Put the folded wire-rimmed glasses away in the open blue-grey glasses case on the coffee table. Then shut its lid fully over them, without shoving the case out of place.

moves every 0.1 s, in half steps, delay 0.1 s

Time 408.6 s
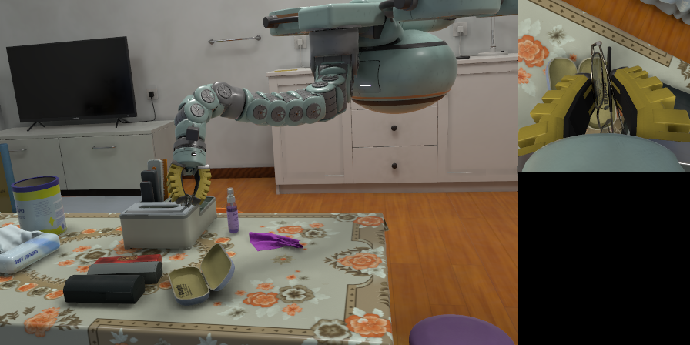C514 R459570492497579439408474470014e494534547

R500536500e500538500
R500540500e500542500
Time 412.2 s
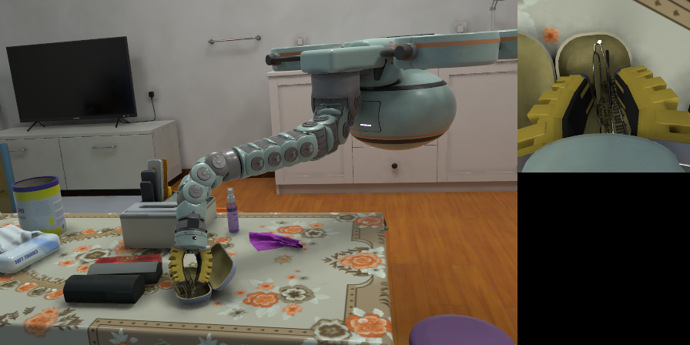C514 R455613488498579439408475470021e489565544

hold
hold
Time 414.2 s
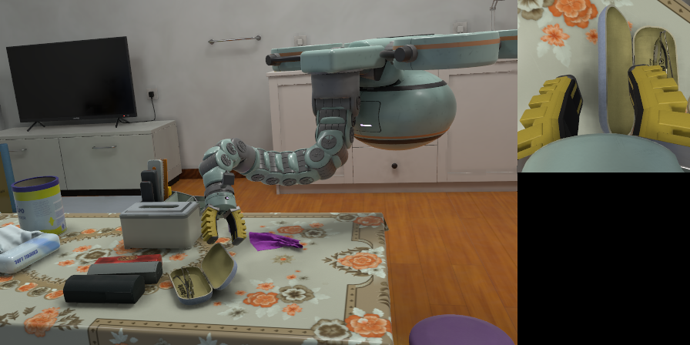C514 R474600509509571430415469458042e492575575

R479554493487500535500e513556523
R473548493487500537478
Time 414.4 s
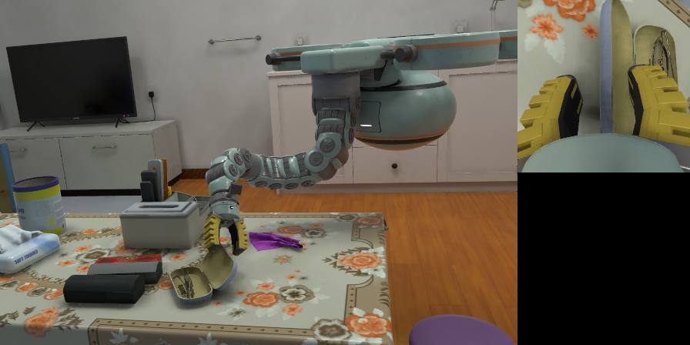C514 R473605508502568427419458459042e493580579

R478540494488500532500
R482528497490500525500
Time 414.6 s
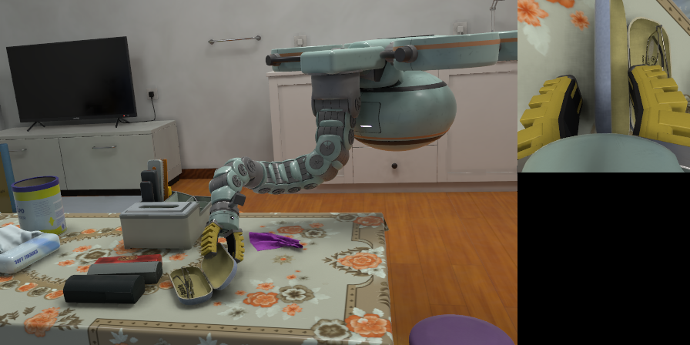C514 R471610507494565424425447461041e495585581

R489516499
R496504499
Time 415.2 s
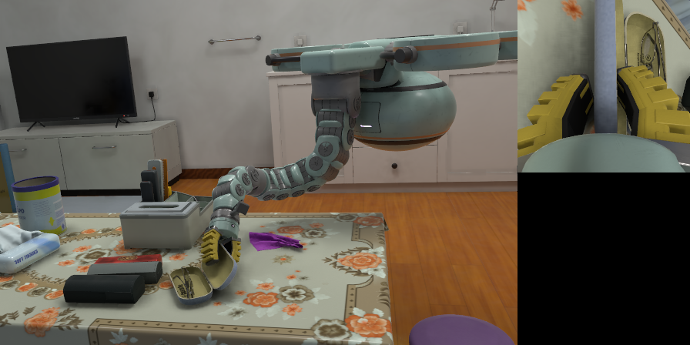C514 R469613507488561422430440463022e497591582

hold
hold
hold
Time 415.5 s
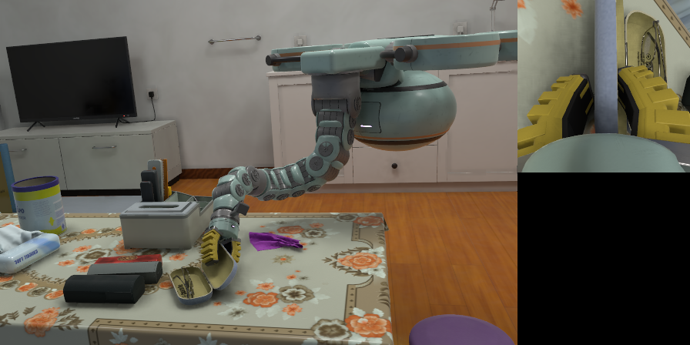C514 R469613507488562422430440463022e497591582

R500500500
hold
R502502501500500500478
R504506501
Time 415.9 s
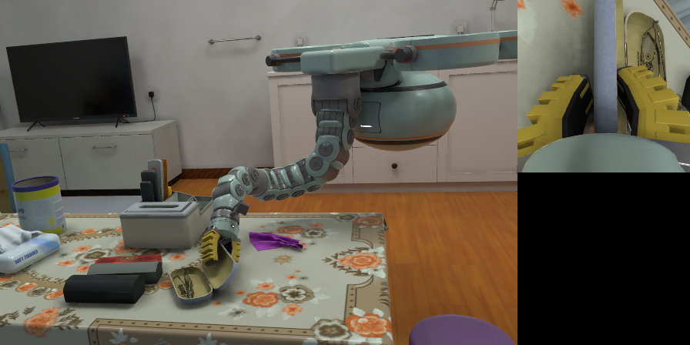C514 R469613507488562422430440463022e497591582

R504508501
hold
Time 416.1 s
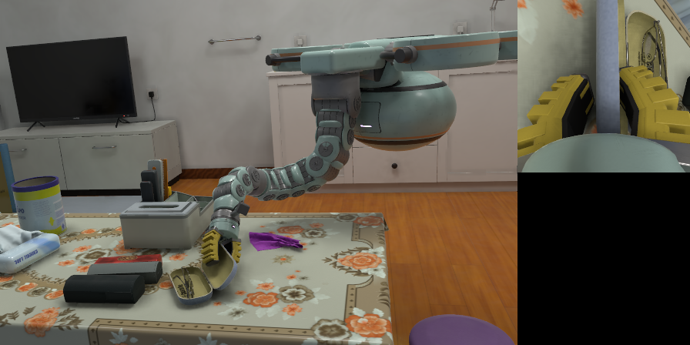C514 R469613507488561422430439463021e497591582

R504504501500504494500
R506498498504508484500
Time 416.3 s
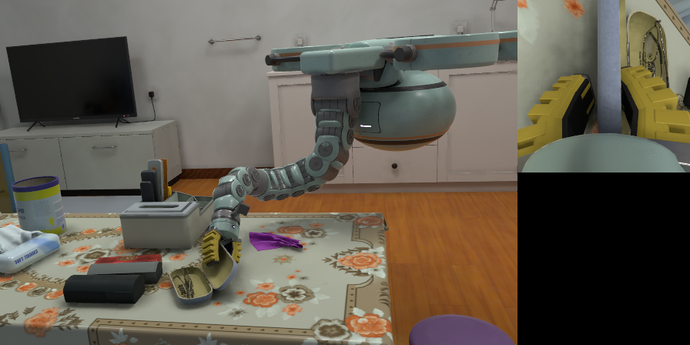C514 R469614507489562422429440463017e497591582

R504490493506510476500
R502484491508512469500
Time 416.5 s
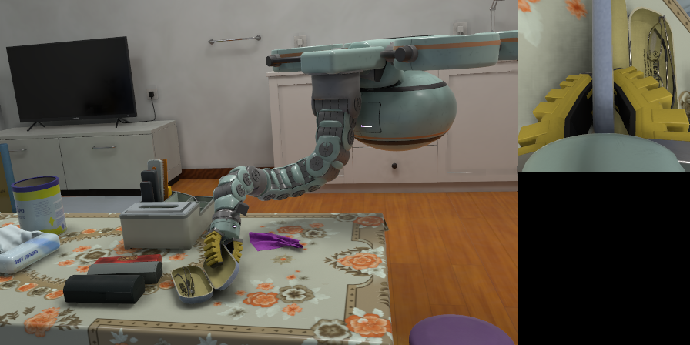C514 R470613507490564424424445464003e497591581

R502488493509514464500
R505488495509514464500
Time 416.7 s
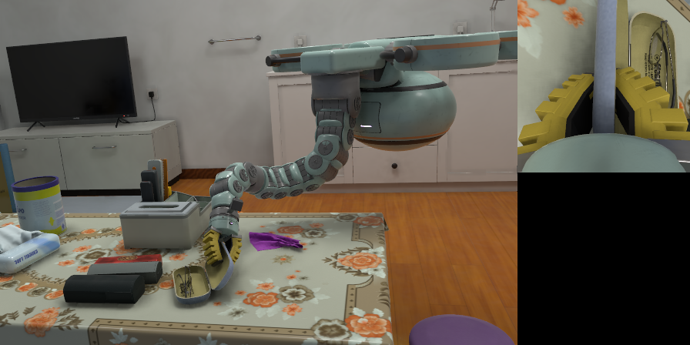C514 R470612506494567426417455466001e495589579

R505490496509514464500
R503490497509512464500
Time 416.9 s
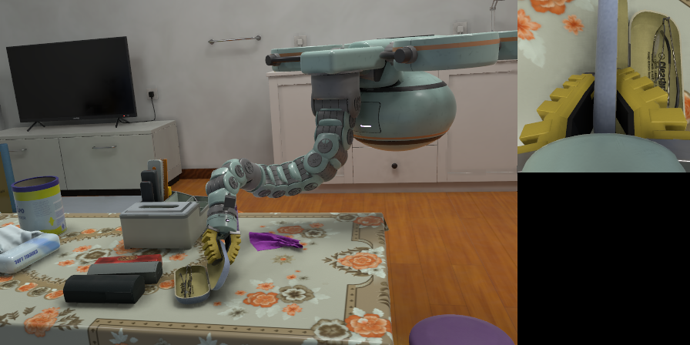C514 R471610505499569428411467469000e494587576

R499490496506514463500
R498490494506514463500
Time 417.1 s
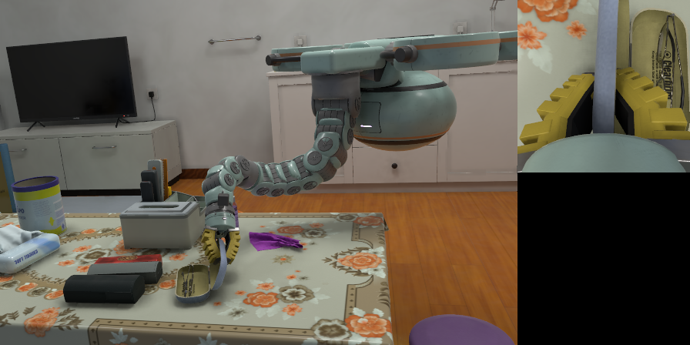C514 R471609505505571430406479473000e493585574

R498492494504514463500
R499494496504514463500
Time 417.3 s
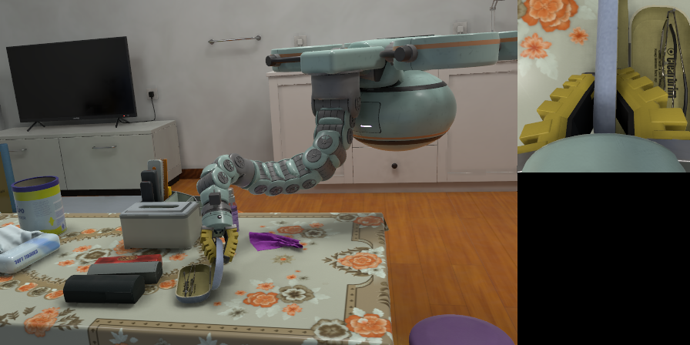C514 R471608504511571431403492477000e492583571

R499496496503514464500
R497494497503514464500
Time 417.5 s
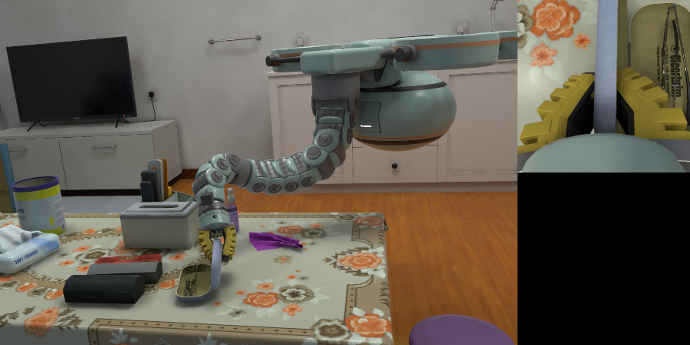C514 R471608504516570431402505482000e491581569

R498496499503512464500
R494498500502510462500
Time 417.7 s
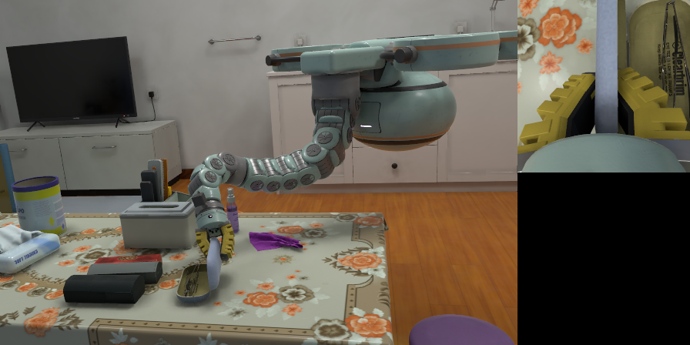C514 R470607503522568430402517486000e490580567

R490498501502508462500
R487500499500506461500
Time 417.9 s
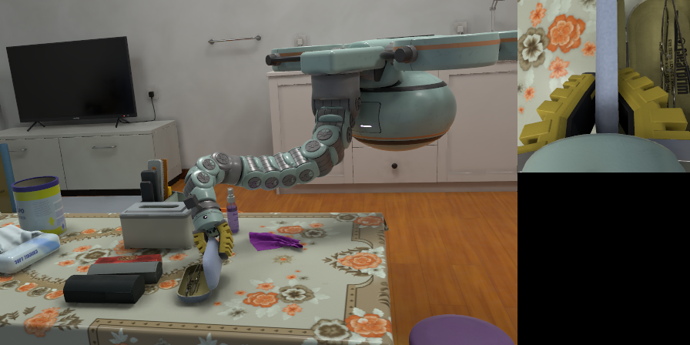C514 R469607503529565430405530489000e488578565

R490502501498502463500
R490502501499500465500
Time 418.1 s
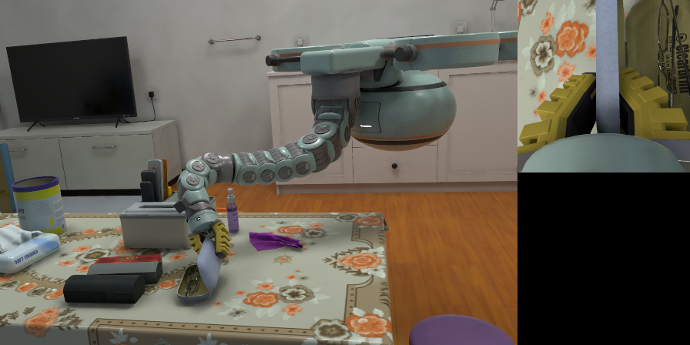C514 R468606503536560429410543491000e486574562

R494500502500500477510
R497500503501500489506
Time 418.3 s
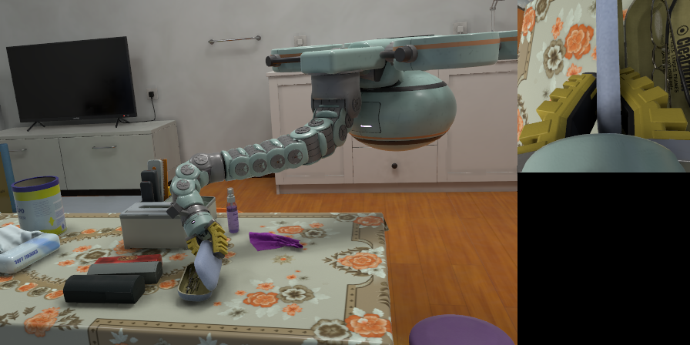C514 R467606503543556429416553491000e481570560

hold
R500500500
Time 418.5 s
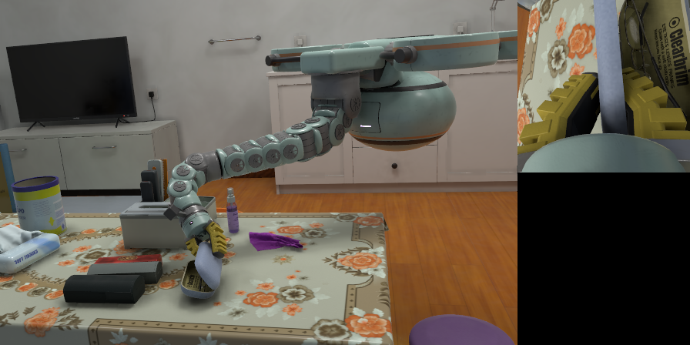C514 R467606504545555429417555491006e478568560

hold
hold
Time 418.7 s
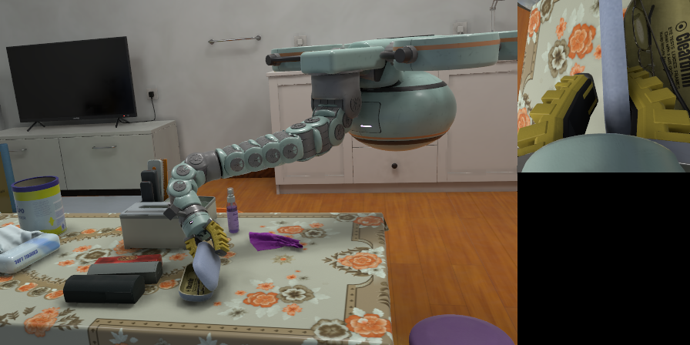C514 R467606504544555429417555491014e478568561

R498500499498500501504
R493496498
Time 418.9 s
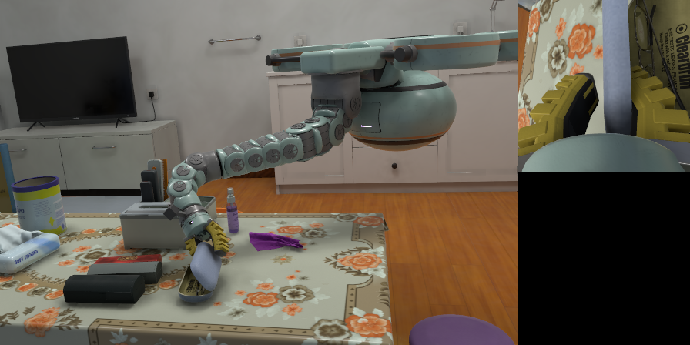C514 R467606504544555429417555491014e478568561

R487494499499500504510
R484490500501500510500
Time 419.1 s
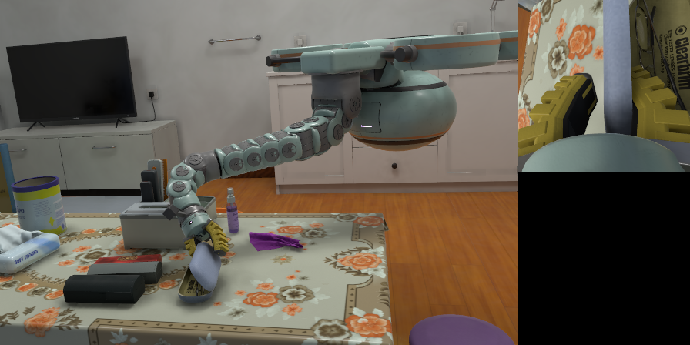C514 R466606503544555429417555491021e477567561

R482488501501500518503
R482484501501500527500
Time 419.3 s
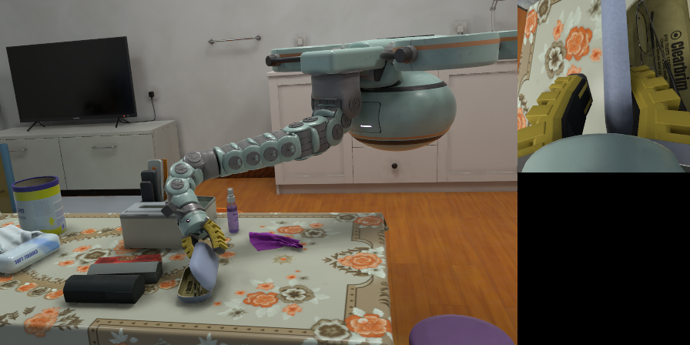C514 R465605503542557429415551491029e477567561

R484482500503500532500
R482480501502500537500
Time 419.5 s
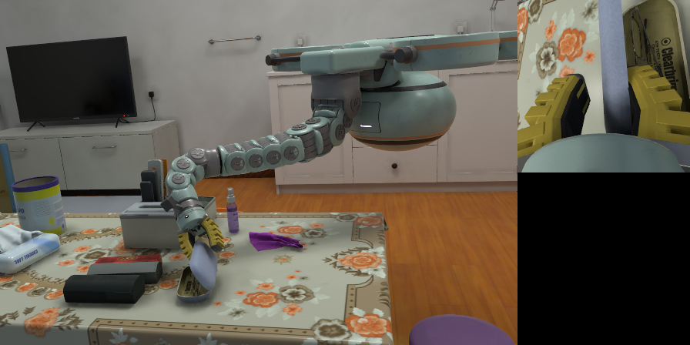C514 R462603504536561429410543491030e479567561

R479482500500500539503
R475490501503500541500
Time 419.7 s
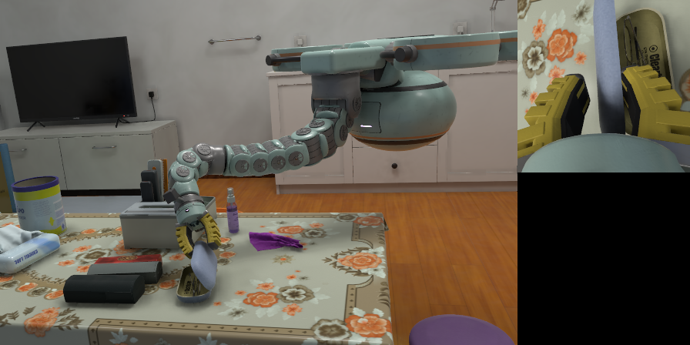C514 R461601504528565430405531491033e481568561

R471492500502500539500
R467500501501498533500
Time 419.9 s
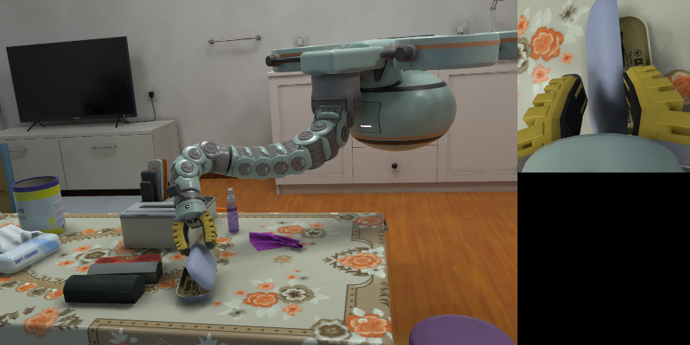C514 R458600504518569430402517491034e483570562

R474492503499500525500
R494476508
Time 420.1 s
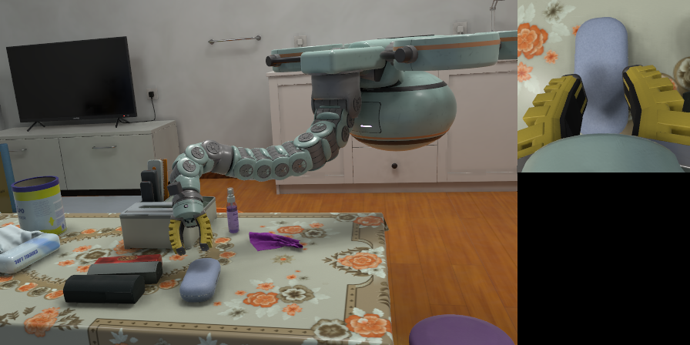C514 R455600504511571430401506491034e484570562

R516460512
R525454516
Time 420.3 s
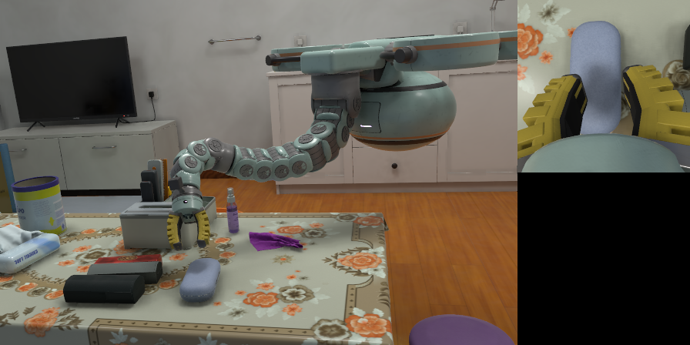C514 R455597505508571430400502491034e484571563

R525456514
R520462511
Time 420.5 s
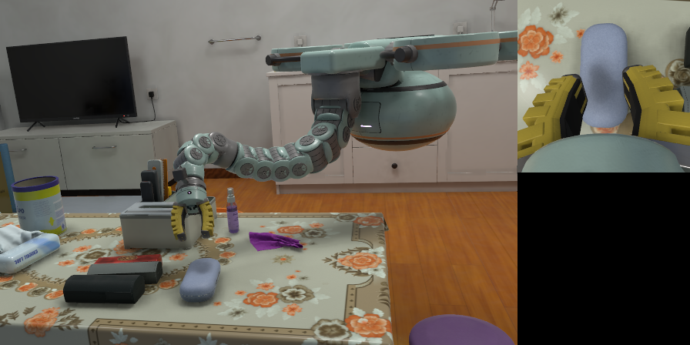C514 R457593506507571430400502492034e485570565

R514474506
R505486503
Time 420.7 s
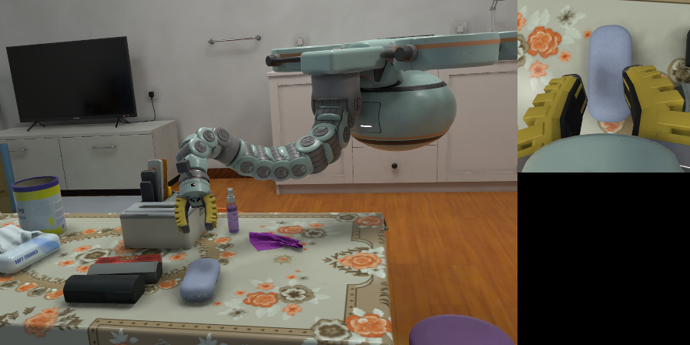C514 R459589508508571430400502492034e485569567

hold
R500500500
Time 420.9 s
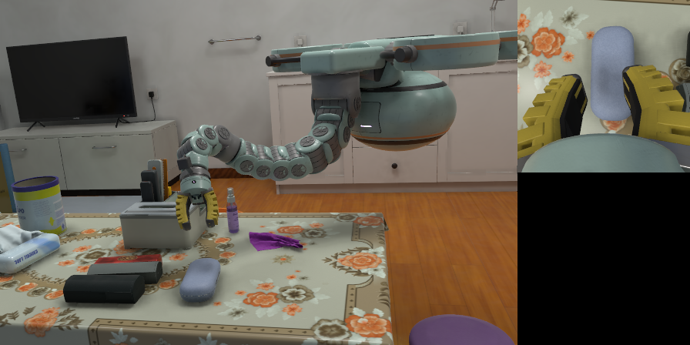C514 R460588508508571430400503491034e485568568

hold
hold
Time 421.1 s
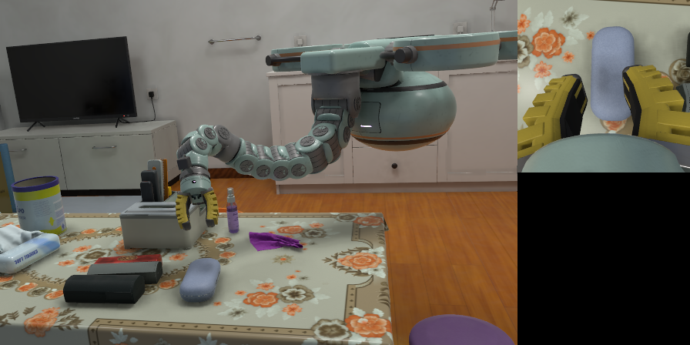C514 R460588508508571430400503491034e485568568

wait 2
R498498501
R498498499
